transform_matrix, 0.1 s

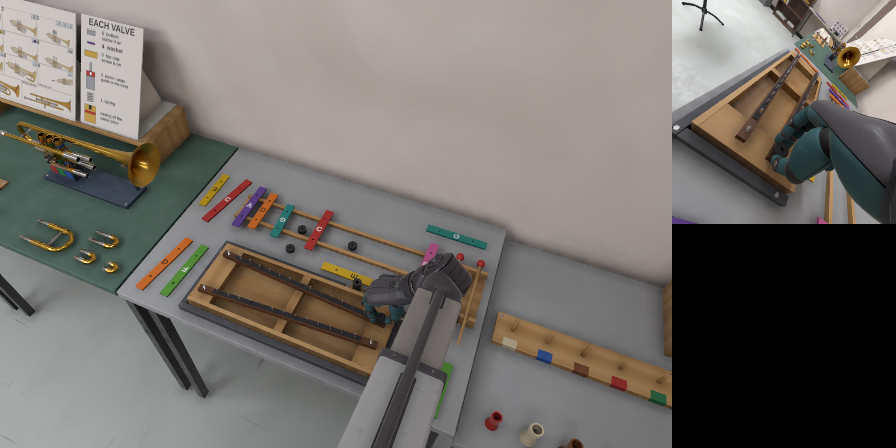R 560 286 66, 0 -1 -100, -37 93 -1, 17, tips 14 31 122, 23 62 122, 6 63 123, -8 28 68, -17 30 59. Base. Camera 111 7 1000, 47 44 -76, 69 -73 1
matrix: -0.928 -0.373 -0.003 0.560 -0.373 0.928 -0.010 0.286 0.006 -0.008 -1.000 0.066; gripper: 0.017; thumb: 0.014 0.031 0.122; index: 0.023 0.062 0.122; middle: 0.006 0.063 0.123; ring: -0.008 0.028 0.068; little: -0.017 0.030 0.059
base: 0.000 0.000 0.000

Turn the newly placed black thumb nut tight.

matrix: -0.992 0.123 0.001 0.559 0.123 0.992 -0.008 0.287 -0.002 -0.008 -1.000 0.065; gripper: 0.002; thumb: 0.017 0.050 0.115; index: 0.023 0.057 0.121; middle: 0.005 0.053 0.118; ring: -0.008 0.028 0.065; little: -0.016 0.031 0.058
